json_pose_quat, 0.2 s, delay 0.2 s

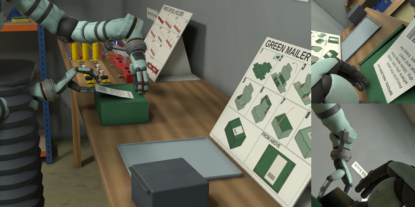R 336 -29 104, 93 2 -36, 36 -4 93, 15, tips 12 25 104, 18 53 105, 3 53 105. L 468 -17 80, 1 -4 -100, -21 98 -4, 28, tips 13 -20 104, 18 -60 106, 4 -61 105. Base. Camera 284 -1376 446, 16 94 -29, 99 -17 0
{"right": {"position": [0.336, -0.029, 0.104], "rotation": [0.387, 0.589, 0.575, 0.415], "gripper": 0.015, "thumb": [0.012, 0.025, 0.104], "index": [0.018, 0.053, 0.105], "middle": [0.003, 0.053, 0.105]}, "left": {"position": [0.468, -0.017, 0.080], "rotation": [0.004, -0.106, 0.994, -0.018], "gripper": 0.028, "thumb": [0.013, -0.020, 0.104], "index": [0.018, -0.060, 0.106], "middle": [0.004, -0.061, 0.105]}, "base": [0.000, 0.000, 0.000]}

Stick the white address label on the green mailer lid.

{"right": {"position": [0.339, -0.029, 0.104], "rotation": [0.387, 0.590, 0.576, 0.414], "gripper": 0.016, "thumb": [0.013, 0.024, 0.104], "index": [0.018, 0.053, 0.106]}, "left": {"position": [0.469, -0.015, 0.075], "rotation": [0.004, -0.105, 0.994, -0.020], "gripper": 0.036, "thumb": [0.008, -0.012, 0.105]}}
